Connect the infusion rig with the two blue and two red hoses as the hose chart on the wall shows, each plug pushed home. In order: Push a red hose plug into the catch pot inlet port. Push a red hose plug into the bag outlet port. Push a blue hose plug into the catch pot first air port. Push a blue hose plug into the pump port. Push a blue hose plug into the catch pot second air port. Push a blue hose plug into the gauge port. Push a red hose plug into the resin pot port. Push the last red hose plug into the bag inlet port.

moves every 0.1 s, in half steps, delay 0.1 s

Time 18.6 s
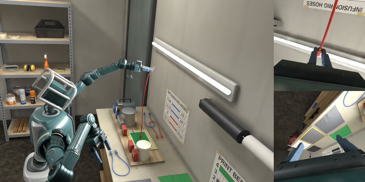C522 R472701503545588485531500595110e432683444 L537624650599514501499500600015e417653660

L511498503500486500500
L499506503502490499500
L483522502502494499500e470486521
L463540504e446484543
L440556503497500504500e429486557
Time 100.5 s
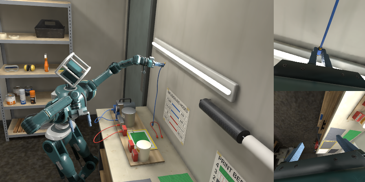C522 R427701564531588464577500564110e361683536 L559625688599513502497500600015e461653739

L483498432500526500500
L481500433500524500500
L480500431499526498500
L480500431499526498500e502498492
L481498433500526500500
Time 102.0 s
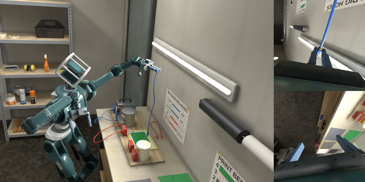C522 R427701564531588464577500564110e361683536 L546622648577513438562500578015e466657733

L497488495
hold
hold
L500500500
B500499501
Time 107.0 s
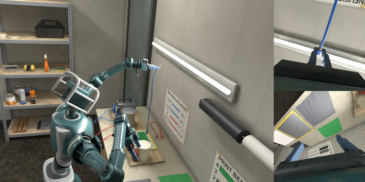C522 R516701513547588494513500599110e486683448 L547621654599513503497500600015e432658664

hold
L491520496
L476542490
L459560488
L444570485499500503500
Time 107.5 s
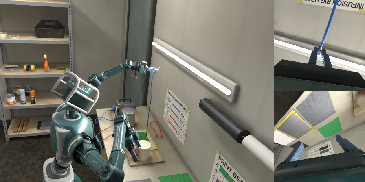C522 R516701513547588494513500599110e487683448 L543628653599512503497500600015e426661670

L430570484499500507500
L422564486500500512500e431514536
L418566492500498516500
L424572498500498516500
L431578503499498514500
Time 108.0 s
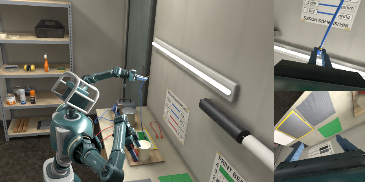C522 R516701513547588494513500599110e487683448 L523647650598522504496499600015e408667681

L436582508499498514500
L437584509499498514500
L438586511499500514500e439534517
L440586510500500516500
L440584510499498514500
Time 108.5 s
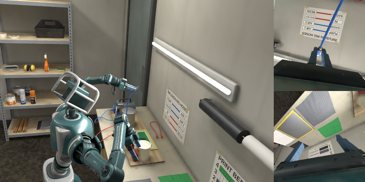C522 R516701513547588494513500599110e487683448 L506669653594533505495499600015e392677686

L441586514499498514500
L443586517499498514500
L444588522497498515500
L445586528497498515500
L446586534499498519500
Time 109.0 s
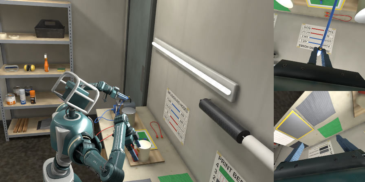C522 R516701513547588494513500599110e487683448 L490692659589545507492500600015e377689688

L449586539499496523500
L450586546497492529500
L452586549495492532500
L454584557494492535500
L456582561494490535500
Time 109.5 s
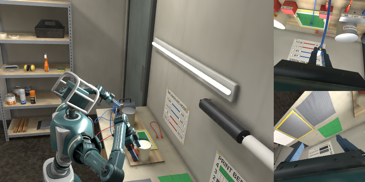C522 R516701513547588494513500599110e487683448 L478714672574566510487500599015e366697686

L459578563494490535500
L460578565494490535500
L463578566493490533500
L466580562492490532500
L473586556494492526500
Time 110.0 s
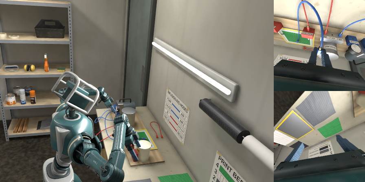C522 R516701513547588494513500599110e487683448 L467737690547587511477500597015e366699686

L480590547497494520500
L492594539499494510500
L500594530
Re501500502 L506592519500496500500e516500505
L511584512502496499500
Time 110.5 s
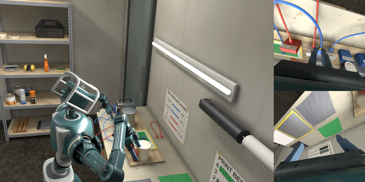C522 R516701513547588494513500599110e487683448 L466760698541591511473500596015e369700687

L513562507
L506548503500498500500
L503524501
hold
hold
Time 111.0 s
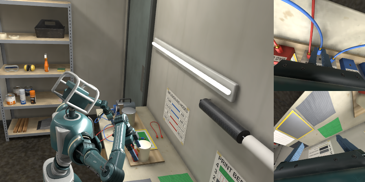C522 R516701513547588494513500599110e487683448 L468771699541590512472500596015e373701688

hold
hold
L509496516
L516492530
L519494526
L516498512
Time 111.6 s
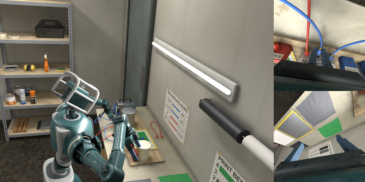C522 R516701513547588494513500599110e487683448 L471770703541591512472500596015e375700688

L516500505
L516500505
L516500505
L519498506
L523498508502500499500
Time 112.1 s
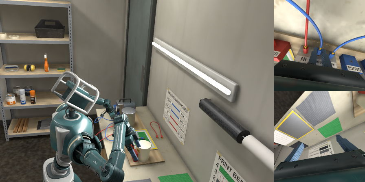C522 R516701513547588494513500599110e487683448 L474770704540591512472500596015e380700689

L524498507
L528498510
L531500511
L524498507
hold
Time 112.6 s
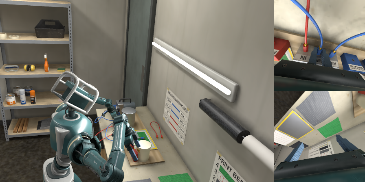C522 R515701513547588494513500599110e487683448 L476770705538592511472500596015e383699690

hold
L516498505
L508498502
L503498501
L499498498
L498498496
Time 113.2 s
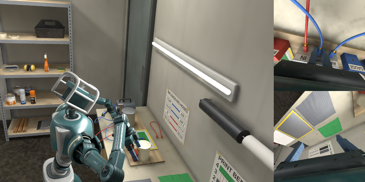C522 R516701513547588494513500599110e487683448 L476770705540591512472500596015e381700690

hold
hold
L502498499500500500513
L504498500e506490499
hold
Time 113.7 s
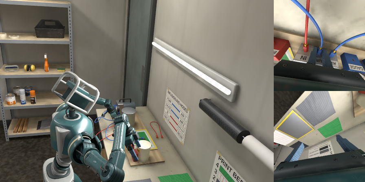C522 R516701513547588494513500599110e487683448 L476770705540591512471500596027e381699690

L501496502
L492480498
L485454494
L487426489499504498500
L494406485497510499500
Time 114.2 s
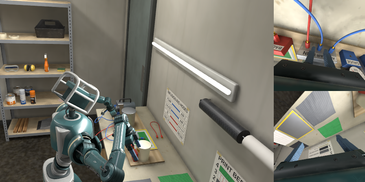C522 R516701513547588494513500599110e487683448 L474760704541590512472500596028e377698689

L506396481498518501500
L515394478500524500500
L528400469500528500500
L541408459500528500500e539464504
L559428445500528500500
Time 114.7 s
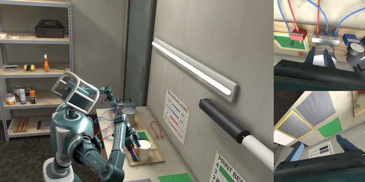C522 R516701513547588494513500599110e487683448 L479734697543590503493500600028e380693689

L571454434500526500500
L580480425500526500500
L581494424500526500500
L581502424500526500500e582478492
L581508424500526500500e586480487
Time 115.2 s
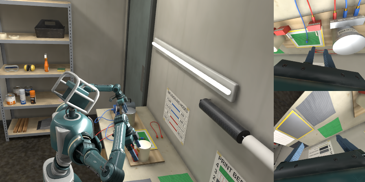C522 R516701513547588494513500599110e487683448 L499728677541591493517500599028e401685688

L579522427500524500500e583492484
L573542433500522500500e580506484
L561566444499516498500e565516485
L547582456501508497500
L530586472502504499500
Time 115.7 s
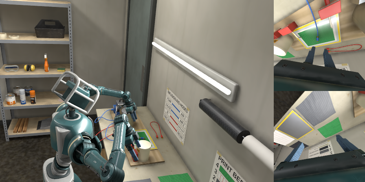C522 R516701513547588494513500599110e487683448 L516741660540591486533500594028e420687684

L519580481
L512562489500502500500
L507544492
L503524496
hold
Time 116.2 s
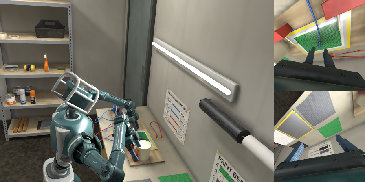C522 R516701513547588494513500599110e487683448 L519756657539591486535500594028e425693683

hold
hold
hold
L510512497500496500500
L518524495500490500500
L524536494500484500500
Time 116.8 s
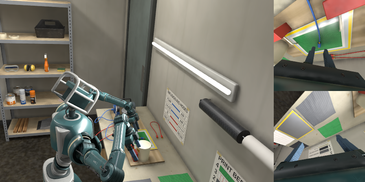C522 R516701513547588494513500599110e487683448 L521759656540591487530500595028e427694682

L526538493499482498500e529508486
L526540493499482498500e533508484
L526540493502484499500
L524540494502490499500
L520540496
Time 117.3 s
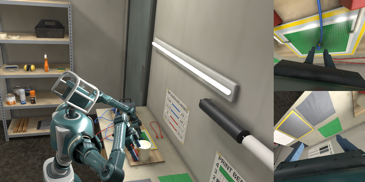C522 R516701513547588494513500599110e487683448 L527769654542591492518500598028e435697678

L515530499
L509520500
L504510500
hold
hold
